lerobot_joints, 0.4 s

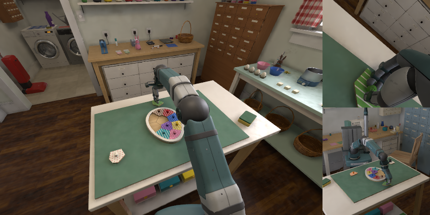R joints -16 48 53 58 0, 714 204 36, -26 -8 -96, 92 27 -27, 11, tips 15 33 125, 24 58 126, 6 59 126. Torso joints 474. Base. Camera 24 173 574, 75 0 -66, 0 -100 0
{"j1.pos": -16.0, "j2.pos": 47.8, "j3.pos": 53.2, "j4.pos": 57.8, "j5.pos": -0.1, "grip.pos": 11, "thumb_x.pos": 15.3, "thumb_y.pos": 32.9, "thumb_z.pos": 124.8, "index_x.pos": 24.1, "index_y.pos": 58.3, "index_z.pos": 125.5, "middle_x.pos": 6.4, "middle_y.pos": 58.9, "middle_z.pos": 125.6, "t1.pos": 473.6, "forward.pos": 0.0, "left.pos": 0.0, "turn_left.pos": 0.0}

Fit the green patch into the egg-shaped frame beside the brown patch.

{"j1.pos": -16.2, "j2.pos": 47.5, "j3.pos": 51.5, "j4.pos": 59.9, "j5.pos": -0.5, "grip.pos": 0, "thumb_x.pos": 15.3, "thumb_y.pos": 38.2, "thumb_z.pos": 123.7, "index_x.pos": 24.1, "index_y.pos": 58.4, "index_z.pos": 124.5, "middle_x.pos": 6.4, "middle_y.pos": 57.5, "middle_z.pos": 125.2, "t1.pos": 473.6, "forward.pos": -0.1, "left.pos": 0.0, "turn_left.pos": 0.0}
